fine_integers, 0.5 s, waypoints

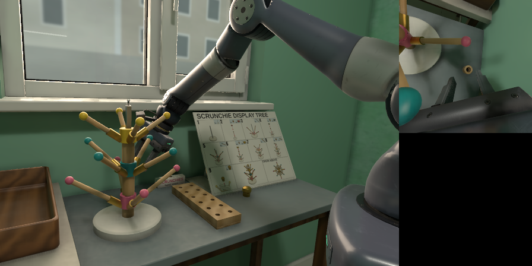R 721 -115 115, 42 27 -87, 91 -9 41, 46. Camera 178 499 357, 47 -87 -17, -87 -48 5
72071,-11469,11501,21125,20465,7644,4648

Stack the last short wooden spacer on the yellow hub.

74743,-11132,7501,27339,11710,11073,4647
